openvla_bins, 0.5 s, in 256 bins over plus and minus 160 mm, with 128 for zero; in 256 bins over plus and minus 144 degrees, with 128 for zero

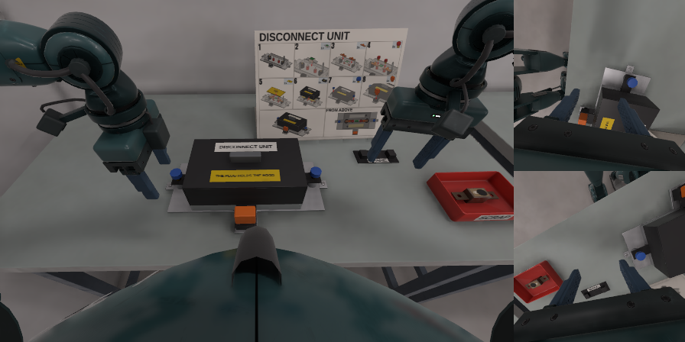R 253 -25 392, 0 64 77, -98 -16 13, 70. L -180 7 390, 1 64 77, -1 -77 64, 70. Base. Head 0 50. Camera 458, 0 -64 -77

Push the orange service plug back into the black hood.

128 128 128 128 128 128 163 43 110 125 128 128 128 162 128 128 128 128 128
